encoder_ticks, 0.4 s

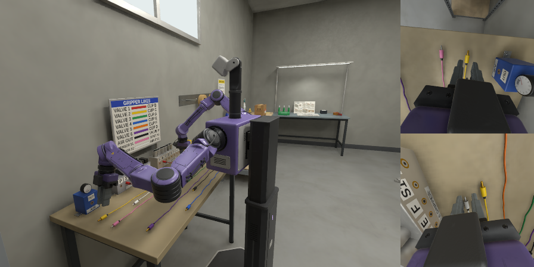R joints 131 7 32 99 -31 -58 145, 497 -106 40, 3 -10 -100, -97 -22 0, 22. L joints 142 109 45 110 -71 -130 144, 368 576 75, -3 26 -97, 100 9 0, 22. Torso joints 728. Base. Camera -390 943 521, 56 -80 -22, -82 -57 -2
3536,2125,2412,3171,1694,1391,3696,22,3665,3288,2566,3295,1245,574,3691,22,728,0,0,2048

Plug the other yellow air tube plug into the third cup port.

3643,2086,2424,3275,1685,1348,3759,22,3666,3286,2565,3295,1245,575,3691,22,728,0,0,2048
